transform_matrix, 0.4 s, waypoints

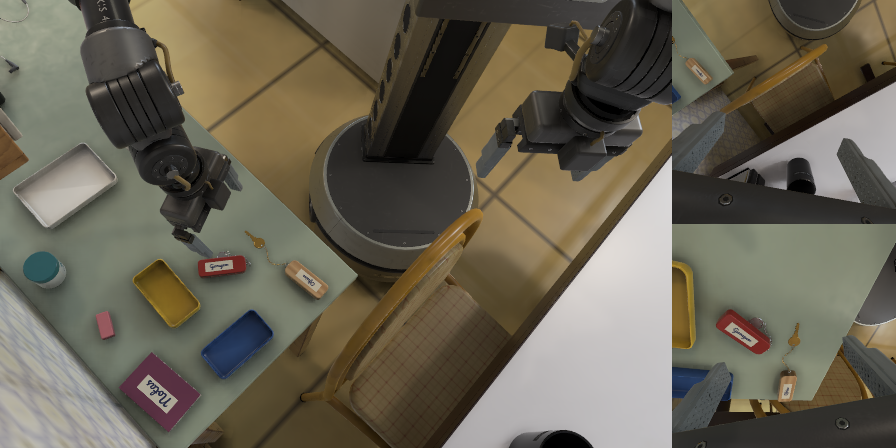R 415 -475 103, 5 28 -96, -94 34 5, 110. L 450 -85 368, 0 0 -100, 0 100 0, 110. Camera 742 -393 900, -37 12 -92, 2 99 12
right matrix: -0.342 -0.938 0.049 0.415 -0.898 0.342 0.275 -0.475 -0.275 0.051 -0.960 0.103; gripper: 0.110
left matrix: -1.000 -0.001 0.000 0.450 -0.001 1.000 0.001 -0.085 0.000 0.001 -1.000 0.368; gripper: 0.110

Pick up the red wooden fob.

right matrix: 0.063 -0.997 0.053 0.459 -0.990 -0.056 0.132 -0.472 -0.129 -0.060 -0.990 0.130
left matrix: -1.000 -0.001 0.000 0.449 -0.001 1.000 0.001 -0.085 0.000 0.001 -1.000 0.368
